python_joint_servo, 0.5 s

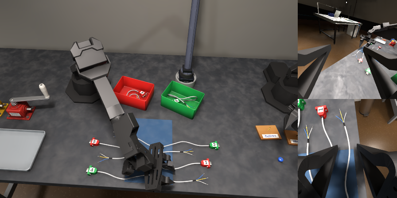R joints 33 38 75 40 51 103, 490 -74 842, 1 60 -80, 100 -4 -1, 38. L joints 8 -10 143 121 52 48, 410 283 1004, 63 -77 -13, -75 -64 15, 66. Camera 770 -137 1561, -65 -4 -76, -6 100 1
right.servo_j([0.569, 0.670, 1.316, 0.701, 0.893, 1.800])
right.gripper.move(0.038)
left.servo_j([0.136, -0.182, 2.501, 2.107, 0.902, 0.839])
left.gripper.move(0.066)

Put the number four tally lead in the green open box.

right.servo_j([0.569, 0.744, 1.279, 0.733, 0.877, 1.741])
right.gripper.move(0.036)
